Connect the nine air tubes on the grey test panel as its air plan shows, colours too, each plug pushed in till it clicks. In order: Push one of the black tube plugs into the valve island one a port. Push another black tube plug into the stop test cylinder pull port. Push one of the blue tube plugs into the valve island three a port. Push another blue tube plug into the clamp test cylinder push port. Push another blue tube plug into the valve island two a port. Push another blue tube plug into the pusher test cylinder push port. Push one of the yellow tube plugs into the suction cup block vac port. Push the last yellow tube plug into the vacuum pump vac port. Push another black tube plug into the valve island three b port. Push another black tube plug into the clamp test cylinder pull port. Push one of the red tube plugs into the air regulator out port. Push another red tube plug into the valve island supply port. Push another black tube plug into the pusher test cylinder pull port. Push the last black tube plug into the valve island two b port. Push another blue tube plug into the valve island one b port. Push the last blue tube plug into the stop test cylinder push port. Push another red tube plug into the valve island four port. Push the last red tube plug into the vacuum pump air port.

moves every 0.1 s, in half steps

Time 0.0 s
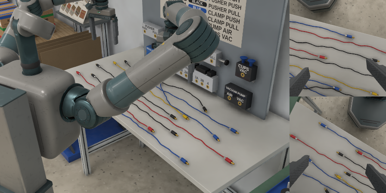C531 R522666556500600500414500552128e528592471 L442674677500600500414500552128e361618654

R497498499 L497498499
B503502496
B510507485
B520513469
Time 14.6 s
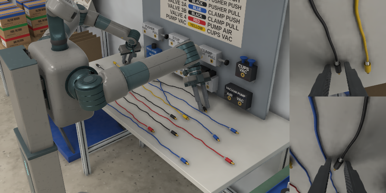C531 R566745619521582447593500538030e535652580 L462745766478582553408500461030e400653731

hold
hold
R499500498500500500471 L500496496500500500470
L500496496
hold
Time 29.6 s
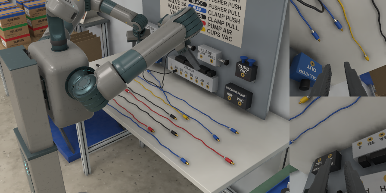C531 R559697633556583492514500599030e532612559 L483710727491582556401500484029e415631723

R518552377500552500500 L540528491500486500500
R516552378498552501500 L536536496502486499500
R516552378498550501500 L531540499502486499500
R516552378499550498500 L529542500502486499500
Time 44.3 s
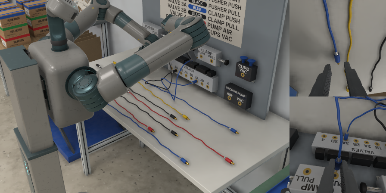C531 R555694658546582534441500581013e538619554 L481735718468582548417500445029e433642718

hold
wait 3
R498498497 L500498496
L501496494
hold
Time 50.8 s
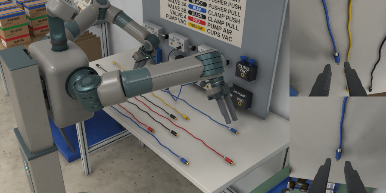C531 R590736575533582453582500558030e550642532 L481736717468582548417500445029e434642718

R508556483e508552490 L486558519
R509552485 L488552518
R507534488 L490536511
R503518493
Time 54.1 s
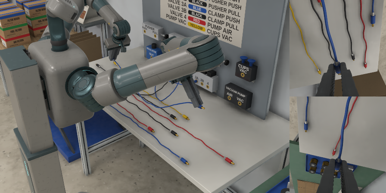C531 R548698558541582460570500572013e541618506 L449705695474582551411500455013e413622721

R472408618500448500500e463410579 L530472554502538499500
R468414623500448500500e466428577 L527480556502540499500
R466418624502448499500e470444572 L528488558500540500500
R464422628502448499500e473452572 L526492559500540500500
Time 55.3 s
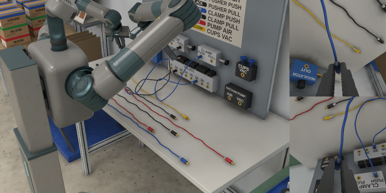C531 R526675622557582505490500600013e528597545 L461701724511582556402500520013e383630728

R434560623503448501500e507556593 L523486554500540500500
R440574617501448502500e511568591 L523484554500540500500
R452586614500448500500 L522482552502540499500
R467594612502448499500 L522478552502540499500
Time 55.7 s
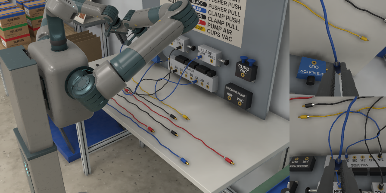C531 R517687642553582521463501593013e528606560 L465699733523582552409500541013e372635729

R487600609503450501500 L521476551502540499500
R505604604503454501500 L523476550502540499500
R527606597503468501500 L524476549502538499500
R541608590 L529478548501538497500
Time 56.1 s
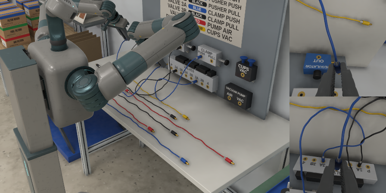C531 R517701657547582532443500582013e532620569 L469696741533582547418500558013e364639728

R556606583 L530482547501538497500
R566606576 L533486548500540500500e484504498
R576604570 L541490549500538500500
R581602567 L551492553502534499500
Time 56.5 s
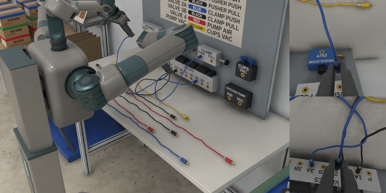C531 R528720673546582534441500581013e533634577 L475694750543582537435501576013e361640728

R580592558 L554496551502524499500
R573580546 L553500545
R549552528 L536502529
R528528510 L520498513
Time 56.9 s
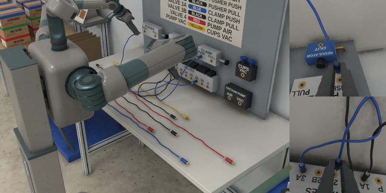C531 R538732681546582534441500581013e532646582 L483695757546582533441500581013e366639729

hold
hold
R500498496500500500500
hold
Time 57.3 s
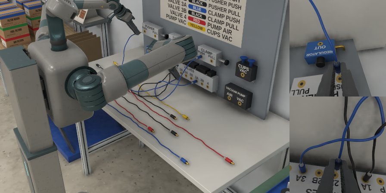C531 R539733681547582534441500581013e533647582 L483694758547582534441500581013e367639729

hold
hold
hold
hold
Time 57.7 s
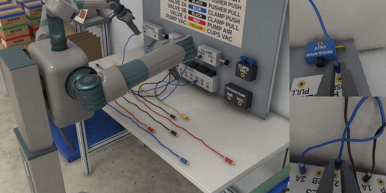C531 R539733681546582534441500581013e533647582 L483694758547582534441500581013e367639729

hold
hold
R513498506 L510498505
R526500514 L523498514
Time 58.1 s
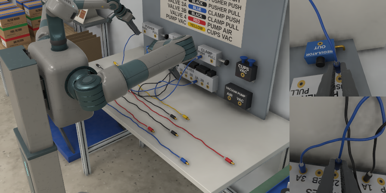C531 R540733681546582534441500581013e533647582 L484694758546582534441500581013e367639729

R532500517 L530498517
R530500517 L530496517
R525496513502500499500 L523496514
R521496515 L520496513
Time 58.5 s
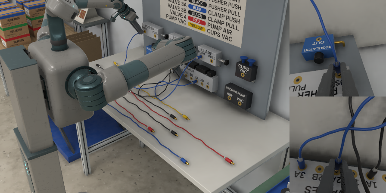C531 R545733684546582534441500581013e532648583 L489694761546582533441500581013e372638729

R527496520 L525496517
R535498525 L533498522e540488500
R535498525 L533500522
L524500515
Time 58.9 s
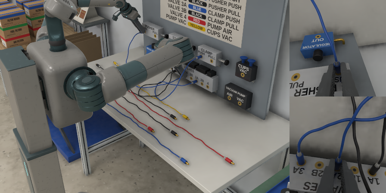C531 R547733686546583533441500581014e531650585 L491694763545583533441500581013e377636729

R510498505 L510500505
R499498498 L498498497
R498498497 L495498496
hold
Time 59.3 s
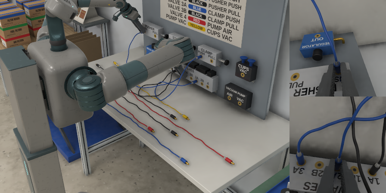C531 R547733686546582534441500581013e531650584 L491694763546582533441500581013e376636729

R498498497
hold
hold
R501498497500500500512 L500498496502500499512
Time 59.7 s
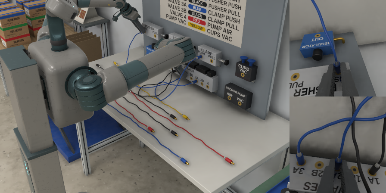C531 R547733686547582534441500581013e532650584 L491694763546582534441500581013e376637729

hold
hold
R498498497
R496494493 L494492494
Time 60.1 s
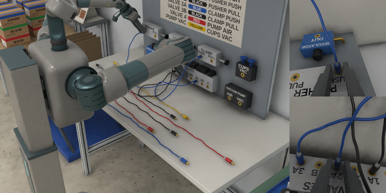C531 R547733686546582534441500581025e531649584 L491694763547582534441500581025e375637729

R485470484 L476474485
R473442472 L452454477
R476406466500508500500e499434484 L426444486500492500500
R484388465500516500505e491422489 L407452500500482500505
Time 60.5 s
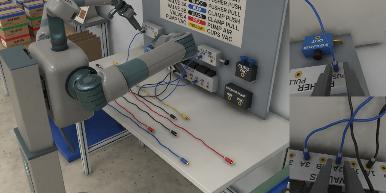C531 R544724683547582534442500582025e532644581 L484688761546581535440500580025e369637729

R503386472500530500500e481430503 L407474515498468501500
R519398478500540500500e473444517 L418494520498458501500
R531410485498548501500 L426508519498452501500
R537416488498550501500 L432512516500450500500
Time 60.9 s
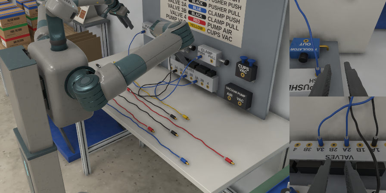C531 R547708680553582523461500592030e529633582 L470687764537582544423501564030e361639728

R536416489500550500500 L431512511500450500500
R532416484500550500500 L428510511500450500500
R526416474502550499500 L427512509500450500500
R518422462500550500500 L429512508501448502500
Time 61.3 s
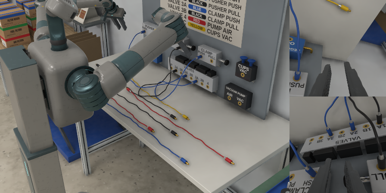C531 R552695677557582507488500599030e523628587 L459690767524582552409501541030e358641727

R502436444500550500500 L429514505501448502500e502494499
R487454428500550500500 L428514503501448502500
R470474417499550498500 L428512503501450502500
R458490413499550498500 L427512502498450501500
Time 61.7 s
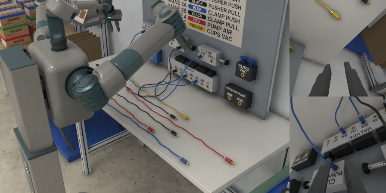C531 R551688667557582491516499599030e520623588 L448692768508582557401501513030e357641727

R452504414499550498500 L427512502498450501500
R449514417500550500500 L427514502500448500500
R449522417498552501500e491486501 L429514501501448502500
R447526418498552501500e487480501 L429514501501450502500
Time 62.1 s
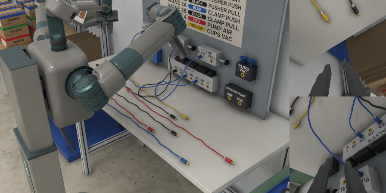C531 R543690654552582476543499590030e521621586 L436695769492582557401501485030e357642727

R446528420498552501500e479470504 L428514499500450500500
R443528423498550501500e483478504 L427514497500450500500
R443530423498550501500e491488501 L427514497500448500500
R442532425499550503500 L428514496499450503500
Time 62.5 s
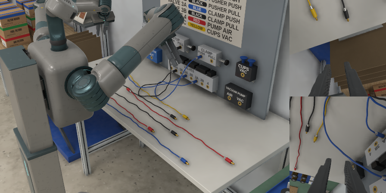C531 R535694643545582464563499577030e518616586 L426697769478582553408501461030e356643727

R442534425501546502500 L424516497499454503500
R445534429501538502500 L424516497500462500500
R458526446500524500500 L440512496500474500500
hold
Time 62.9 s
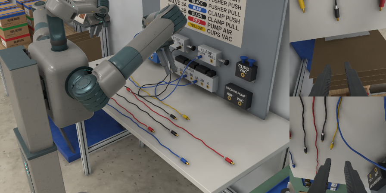C531 R526700632535582455579499561030e520616583 L414700769466582546420500441030e352646727

hold
L496498498
hold
hold
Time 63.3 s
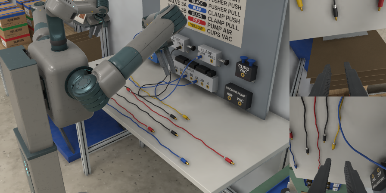C531 R525701631535582454580500560030e521617583 L413701769465582545420500440030e352647727

B501496495
B502484482
R501498494 B502471468
B502465462
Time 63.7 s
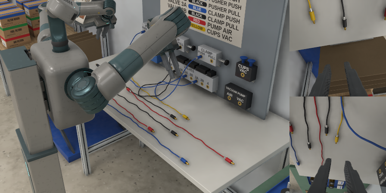C531 R533700618532582452583500555030e525616572 L429701762469582547417500445030e363647724

B503471468
hold
hold
hold
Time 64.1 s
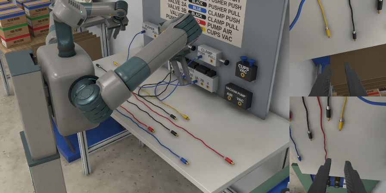C531 R540701605529583452586500551030e530616559 L443699753470581550414500448030e376647719

hold
hold
hold
hold
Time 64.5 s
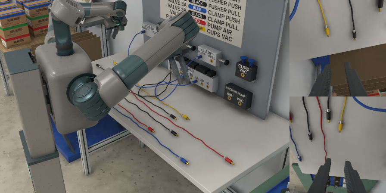C531 R539700606530582451586500552030e529616560 L442700755470582549414500448030e376647720

hold
hold
hold
hold
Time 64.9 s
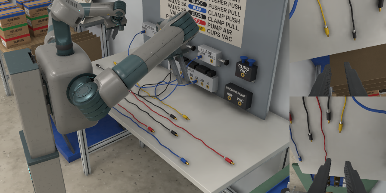C531 R538700607530582451586500552030e529616560 L441701756470582549415500448030e376647720

hold
hold
R498526497 L511522502
R495556496 L520550509
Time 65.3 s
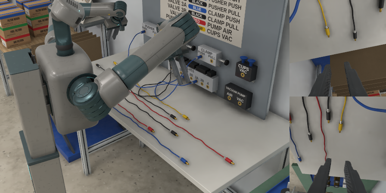C531 R539702607530582451586500552030e529617560 L442702756470582549415500448030e376647720

R495592496 L524584511
R500610496 L523604509
R500620496 L519618507
R497620495 L513622506
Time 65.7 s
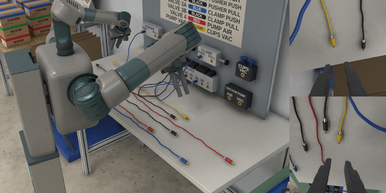C531 R539720607530582451586500552030e532626563 L446719758470582549415499448030e381649721

R497612495 L509614503
R498598497 L508600502e530534507
R499566498 L506566501
hold
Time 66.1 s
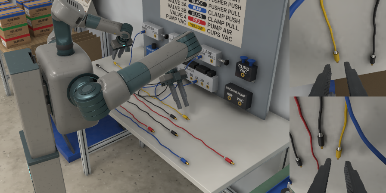C531 R538735607530582451586500552030e534637566 L447735759470582549415499448030e386653722

R499510498 L501510497
hold
hold
hold
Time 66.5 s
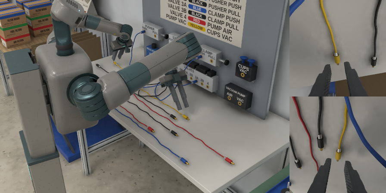C531 R538735606530582451586500552030e534638566 L447735759470582549415500448030e386654722

R504522488500496500500 L494520506
R507544481499494503500e506524498 L490542514501502502500
R511556476 L488554518e504526502
R510552482501496502500 L491550515
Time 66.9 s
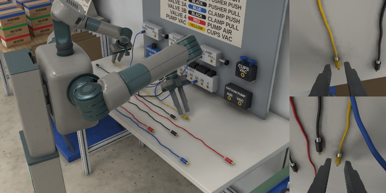C531 R540742604530582451584501554030e535641566 L446742761470582549414499449030e386656722

R507534486 L492534510
R502520492
L497504499
hold
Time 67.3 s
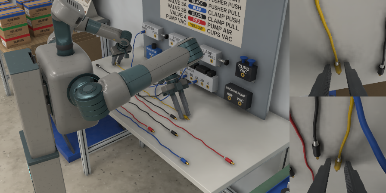C531 R540745603530582452584501554030e536643565 L445745762470582549414500449030e386658722

hold
R499498498500500500470 L498498497500500500470
hold
hold
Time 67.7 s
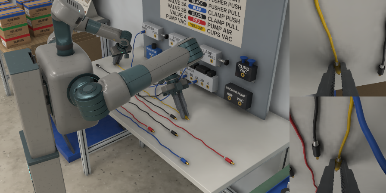C531 R540745603530582452584501554013e535644565 L445745762470582549414500449013e386658722

hold
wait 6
R490470492 L489468490
R480442484 L480440480
R461416473 L464412466502506499500
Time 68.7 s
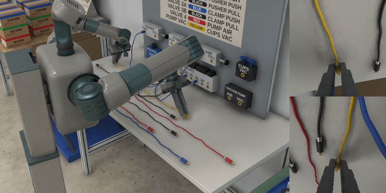C531 R539741602531582452584500555013e536641565 L444740761470582549414500449013e384658722

R443410460 L451404450502514499500
R425418451 L437416439500526500500
R413432442 L429432431500536500500
R406444435 L425448427499542503500
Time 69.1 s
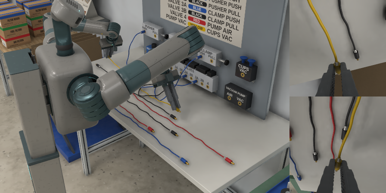C531 R527728595531582453584500555013e535630560 L434727751479582553407501462013e367660718

R404446436e485448491 L426450426501544502500
R415436443 L436438434501540502500
R437424457 L453422445500532500500
R466420481 L484410460500522500500
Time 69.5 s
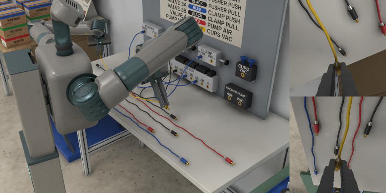C531 R514718587531582453584500555013e533620557 L424717741491582557401501483013e347666710

R496426505498500501500 L520404468499514503500
R529438522498490501500 L560406468499514503500
R552450526499478498500 L590410459501516502500
R565468523500468500500 L610426446500520500500
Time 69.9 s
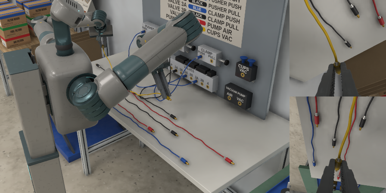C531 R519708590534582454580501560013e532614554 L434703736495582557400500492013e353663713

R568482513502462499500 L621442434500524500500
R567498504502462499500 L627458428500526500500e627430535
R567508500501460497500 L630468425500526500500e630428528
R565516498499460498500 L631472427500526500500e632428520
